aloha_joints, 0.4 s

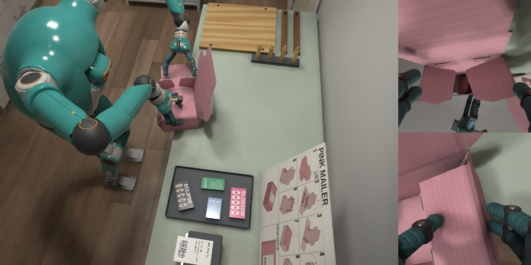R joints 117 64 -100 127 -113 56 6, 473 -91 84, 38 19 -91, 7 -98 -18, 54, tips 0 -36 145, 12 35 147, -12 35 147. L joints 100 84 -114 113 6 30 -41, 426 145 54, 7 -87 -49, 99 1 12, 113, tips 0 69 146, 12 -61 147, -12 -61 147. Torso joints 424. Base. Camera 692 -752 1095, -11 50 -86, 99 16 -3
[1.754, 1.467, -1.986, 1.980, 0.100, 0.518, -0.709, 0.89, 0.000, 0.069, 0.146, 0.012, -0.061, 0.147, -0.012, -0.061, 0.147, 2.043, 1.116, -1.738, 2.215, -1.975, 0.986, 0.099, 0.43, 0.000, -0.036, 0.145, 0.012, 0.035, 0.147, -0.012, 0.035, 0.147, 0.424, 0.000, 0.000, 0.000]

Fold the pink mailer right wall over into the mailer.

[1.542, 1.578, -1.804, 2.172, 0.253, 0.401, -0.971, 0.72, 0.000, 0.054, 0.146, 0.012, -0.053, 0.147, -0.012, -0.054, 0.147, 2.042, 1.110, -1.740, 2.209, -1.977, 0.990, 0.102, 0.42, 0.000, -0.035, 0.146, 0.012, 0.035, 0.147, -0.012, 0.034, 0.146, 0.423, 0.000, 0.000, 0.000]
